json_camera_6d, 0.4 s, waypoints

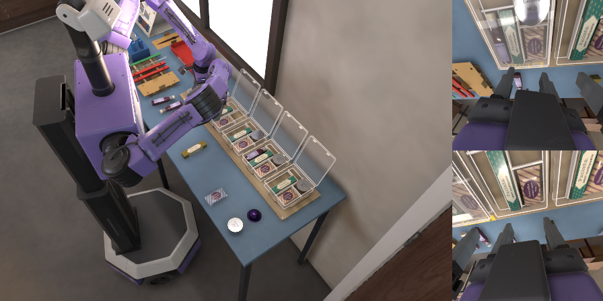R -59 -158 1458, -17 67 72, 54 68 -50, 64. L -125 -262 1532, -18 61 77, 28 79 -55, 54. Base. Camera 1186, -1 -58 -81
{"right": {"position": [-0.059, -0.158, 1.458], "rotation": [0.822, -0.305, 0.481, 0.541, 0.679, -0.496], "gripper": 0.064}, "left": {"position": [-0.125, -0.262, 1.532], "rotation": [0.943, -0.114, 0.313, 0.279, 0.785, -0.553], "gripper": 0.054}, "base": [0.000, 0.000, 0.000]}

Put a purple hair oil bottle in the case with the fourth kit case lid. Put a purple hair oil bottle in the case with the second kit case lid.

{"right": {"position": [-0.108, -0.171, 1.473], "rotation": [0.812, -0.279, 0.512, 0.544, 0.678, -0.494], "gripper": 0.064}, "left": {"position": [-0.160, -0.283, 1.553], "rotation": [0.942, -0.038, 0.332, 0.232, 0.789, -0.569], "gripper": 0.054}, "base": [0.000, 0.000, 0.001]}
